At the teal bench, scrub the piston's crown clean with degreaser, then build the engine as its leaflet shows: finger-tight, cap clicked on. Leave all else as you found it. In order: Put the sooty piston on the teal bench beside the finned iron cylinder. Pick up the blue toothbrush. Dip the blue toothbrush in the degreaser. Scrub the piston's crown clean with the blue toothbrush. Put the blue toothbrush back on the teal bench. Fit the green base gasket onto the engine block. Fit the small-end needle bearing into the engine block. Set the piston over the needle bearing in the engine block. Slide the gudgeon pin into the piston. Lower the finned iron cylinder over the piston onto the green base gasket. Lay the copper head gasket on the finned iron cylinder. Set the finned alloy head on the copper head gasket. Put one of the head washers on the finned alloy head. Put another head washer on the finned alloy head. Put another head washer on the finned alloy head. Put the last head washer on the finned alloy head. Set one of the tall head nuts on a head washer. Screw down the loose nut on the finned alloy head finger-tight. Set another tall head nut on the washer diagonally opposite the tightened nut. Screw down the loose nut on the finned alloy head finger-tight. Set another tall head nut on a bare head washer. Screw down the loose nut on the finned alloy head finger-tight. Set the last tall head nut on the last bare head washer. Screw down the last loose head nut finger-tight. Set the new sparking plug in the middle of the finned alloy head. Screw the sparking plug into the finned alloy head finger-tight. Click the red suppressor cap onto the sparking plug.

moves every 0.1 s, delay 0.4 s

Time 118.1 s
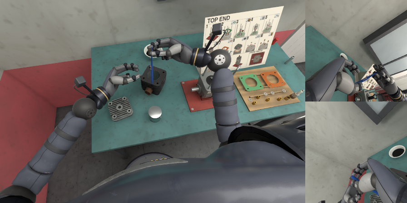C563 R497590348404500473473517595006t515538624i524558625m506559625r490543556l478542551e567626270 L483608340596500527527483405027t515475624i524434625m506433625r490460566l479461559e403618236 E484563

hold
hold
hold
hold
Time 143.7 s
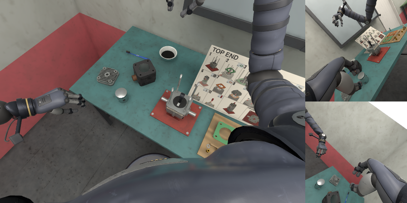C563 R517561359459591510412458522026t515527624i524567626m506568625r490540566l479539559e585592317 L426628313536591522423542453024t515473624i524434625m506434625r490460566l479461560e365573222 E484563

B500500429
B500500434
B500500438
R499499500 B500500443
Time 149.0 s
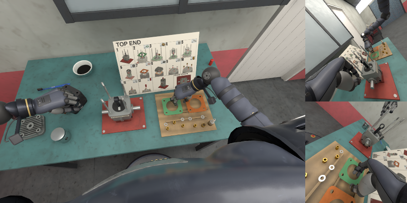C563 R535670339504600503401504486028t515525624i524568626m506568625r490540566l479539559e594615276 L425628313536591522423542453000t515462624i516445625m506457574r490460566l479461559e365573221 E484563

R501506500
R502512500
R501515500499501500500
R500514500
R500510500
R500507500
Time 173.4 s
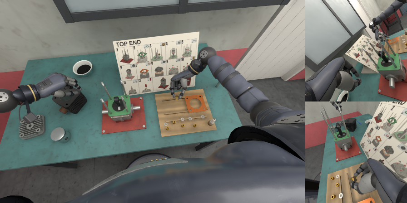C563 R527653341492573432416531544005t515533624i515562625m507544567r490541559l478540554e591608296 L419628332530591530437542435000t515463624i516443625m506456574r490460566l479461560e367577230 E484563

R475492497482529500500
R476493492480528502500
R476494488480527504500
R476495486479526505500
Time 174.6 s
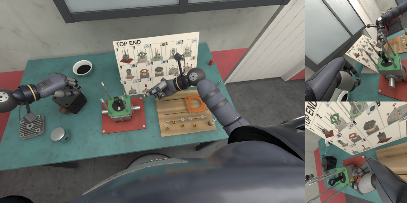C563 R491641334410513459488583554005t515533624i515562625m507544567r490541559l478540554e581622271 L419628332530591530437542435000t515463624i516443625m506456574r490460566l479461560e366577230 E484563

R481499495
R482499497499501500500
R482500498e495500507
R483500497e500499509
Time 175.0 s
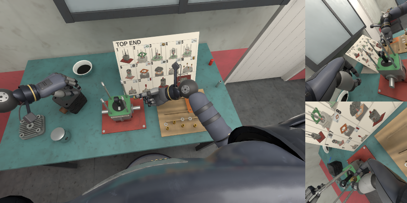C563 R481639330401501484495593537005t515533624i515562625m507544567r490541559l478540554e573626260 L419628332530591530437542435000t515463624i516443625m506456574r490460566l479461560e367577230 E484563

R486500498
R489500499
R492500499t499505499i501495499m500500499r500501499l500500499
hold
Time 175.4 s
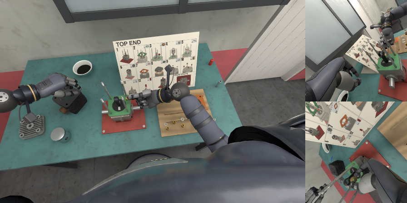C563 R473639329401500487495594534005t515533624i515562625m507544567r490541559l478540554e568627260 L419628332530591530437542435000t515463624i516443625m506456574r490460566l479461560e367577230 E484563

R499500499
hold
hold
hold
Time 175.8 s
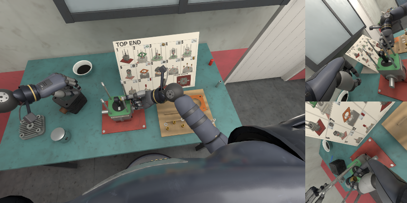C563 R468639328401500487495594534005t515533624i515562625m507544567r490541559l478540554e566627262 L419628332530591530437542435000t515463624i516443625m506456574r490460566l479461560e367577230 E484563

hold
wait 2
R500500500e504500503
Re507499505
R499500500500500501500e507498506
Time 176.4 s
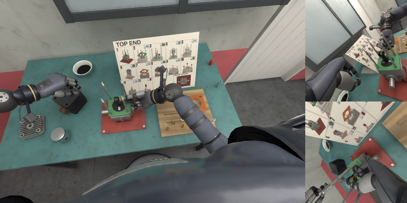C563 R468639328401500487496594534005t514533624i516562625m507544566r490542558l478540553e566627262 L419628332530591530437542435000t515463624i516443625m506456574r490460566l479461560e367577230 E484563

R498499500e506498505
R498500500500501501500t501505498e503499503
R497500500
R497500499
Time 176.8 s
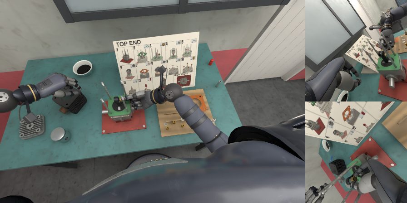C563 R468639328401500487496594534005t514533624i516562625m507544566r490542558l478540553e567627263 L419628332530591530437542435000t515463624i516443625m506456574r490460566l479461560e367577230 E484563

R497499499
R496499500
R496500500
R495500499
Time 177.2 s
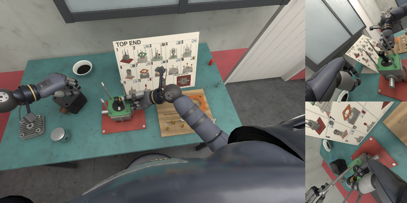C563 R466639328401499488495594534005t514533624i516562625m507544566r490542558l478540553e568627264 L419628332530591530437542435000t515463624i516443625m506456574r490460566l479461560e367577230 E484563

R495500499
R496500499
R497500499
hold
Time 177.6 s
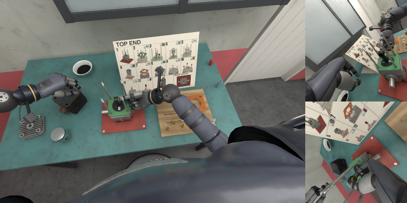C563 R465639328401499488495594534005t515533624i516562625m507544566r490542558l478540553e567627264 L419628332530591530437542435000t515463624i516443625m506456574r490460566l479461560e367577230 E484563

hold
hold
Rt501502499i500497499
Rt500499500i500499500
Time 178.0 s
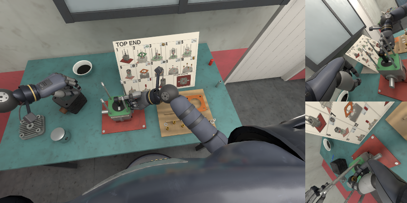C563 R464639327401499488495594534005t515533624i516562625m507544566r490542558l478540553e566627264 L419628332530591530437542435000t515463624i516443625m506456574r490460566l479461560e366577230 E484563

Rt500499500i500502500
Rt500498500i500503500
Rt500498500i500503500
hold
R500500500
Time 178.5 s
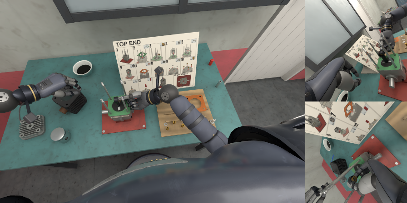C563 R464639327401499488495594534006t515532624i516562625m507544566r490542558l478540553e566627264 L419628332530591530437542435000t515463624i516443625m506456574r490460566l479461560e366577230 E484563

R501500500i500502500
R504500500
R508500500m500500501r500500501l500500501
R510501501t500499500i499500500m500501503r500500503l500500503 L501500500
R508501501m500500503r500500504
R505500500t500498500l500500503
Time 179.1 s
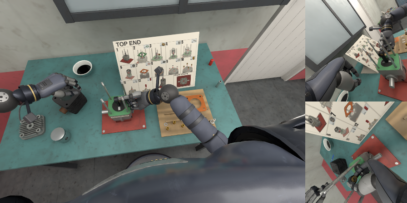C563 R464639327401499488495594534010t514530624i516566625m507544566r490542558l478540553e566627264 L419628332530591530437542435000t515463624i516443625m506456574r490460566l479461560e367577230 E484563

Ri500499500m500500502r500500502
R500500500m500500502r500500502l500500502
hold
Rt501500501m499500502r500500502
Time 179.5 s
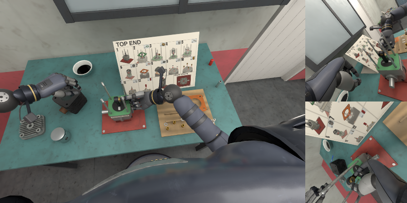C563 R467639328401499488495594534011t514529624i515567625m507544568r490542561l478540556e568627264 L420628332530591530437542435000t515463624i516443625m506456574r490460566l479461560e366577230 E484563

Rt500503500i500496500m499500504r500499502l501499502
Rt500504500
Rt500505500i500495500m500500502l501499501
Ri500495500
Rt500503500i500495500
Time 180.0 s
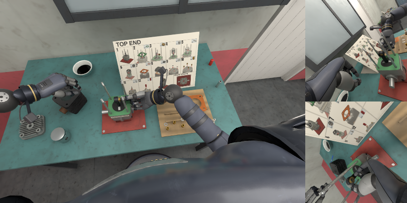C563 R467639328401499488495594534012t515528624i515566625m506544571r490541565l478540558e569627264 L420628332530591530437542435000t515463624i516443625m506456574r490460566l479461560e367577230 E484563

Rt500504500i500495500
Rt500504500i501495500
Rt500504500i501495500
Rt500504500i501495500
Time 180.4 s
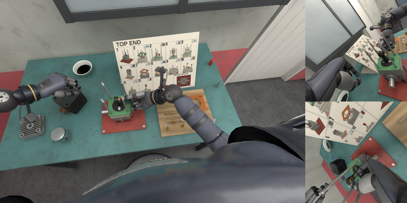C563 R467639328401499488495594534004t515533624i516560626m506544574r490541566l479539560e569627264 L420628332530591530437542435000t515463624i516443625m506456574r490460566l479461560e367577230 E484563

Rt500504500
Rt500504500
R499500500t500501500i500497499
R498500500t501506498i501492497m500500499r500500499l500500499
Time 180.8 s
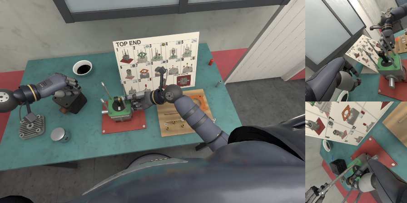C563 R467639328401499488495594534000t515537624i517554626m506544574r490541566l479539560e569627264 L420628332530591530437542435000t515463624i516443625m506456574r490460566l479461560e367577230 E484563

R497500500t501511496i502488496m500500497r500500497l500500497
R496500499t502515494i503485494l501500497
R495500499m500500497r500500497
R496500500m500500497r500500497l501501497
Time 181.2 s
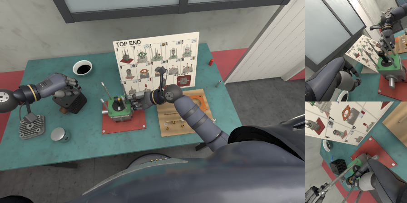C563 R467639328401499488495594534000t515539625i517552626m506544574r490541566l479539560e569627264 L420628332530591530437542435000t515463624i516443625m506456574r490460566l479461560e367577230 E484563

R497500500t501510496i496489495m500500497l500500498
Rt501506499i495495498m500500497r499500497l500500498
Rr499501498l500501499
Rt503508498i500492497l500501499
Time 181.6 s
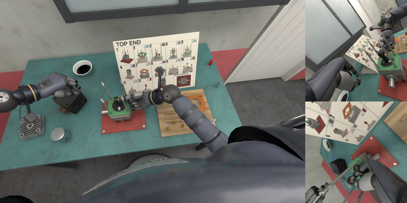C563 R465639327401499488494594534000t515542624i523548625m506544570r491540562l479539557e567627264 L420628332530591530437542435000t515463624i516443625m506456574r490460566l479461560e367577230 E484563

Rt503505499i500496499r500501500
Ri500497499m500500502r500500502l500500502
Rm500500503r500500503l500499503
Rm500500504r500500503
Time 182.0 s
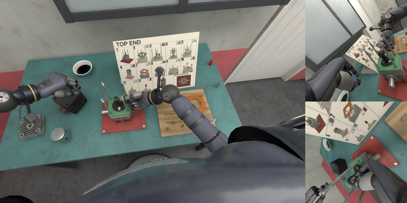C563 R465639327401499488495594534000t512541624i518549625m506544567r490541559l479540554e567627264 L420628332530591530437542435000t515463624i516443625m506456574r490460566l479461560e367577230 E484563

Rt504510497i501492497m500500501r500500501
Rt504511496i501490496m500500498r500500498l501501498
Rt504512496i502489496m500500497
Rt505515494i503486494m500500497r500500497l501501498
Rt505515495m500500497r500501497l500500498 Lt500501501i500497501m500500501
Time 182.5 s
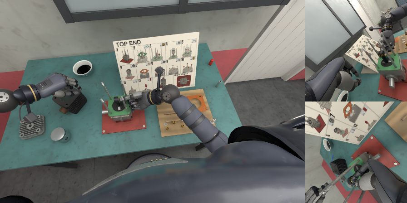C563 R465639327401499488495594534000t512541624i517550625m506544570r490541562l478540556e567627264 L420628332530591530437542435000t515463624i516443625m506456574r490460566l479461560e367577230 E484563

Rt504510497i499490496m500500497l500500498 Lt499511503i499485503m500499512
Rt504510496i496492496r500501498l500501498 Lt499528503i501470503m499490532
Ri497492496m500501498r500501498 Lt500540499i505462499m499461546
Rt506498501i498500500m500501500r499500500l501500500 Lt501536496i505467496m501441536
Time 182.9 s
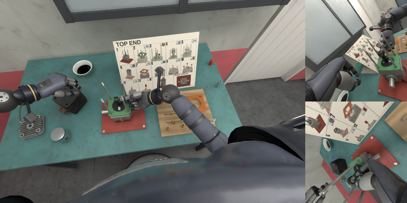C563 R465639327401499488495594534000t513544623i522548625m506544567r490541560l479541554e567627264 L420628332530591530437542435000t515464624i516443625m506456574r490460566l479461560e367577230 E484563

Rt507508497i500491496l501500500 Li506481496m501455516
Rm500500499r500501500l500500499 Lt500510497m501473501
Rt507496503i499505502m500499502r500500502l500499501 Lm500490499
Rm500499505r500499504l500498504
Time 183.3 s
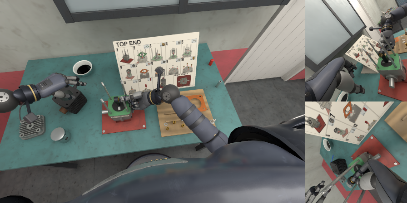C563 R465639327401499488495594534000t509548622i519545623m506544564r490542557l478542552e567627264 L420628332530591530437542435061t515497627i519408628m505433618r490460566l479461560e367577230 E484563

Rt507496503m500499507r500498506l501498505
Rm500500506r500499505l500499505
Rm500500504r500499504
Rm500500503l500500502
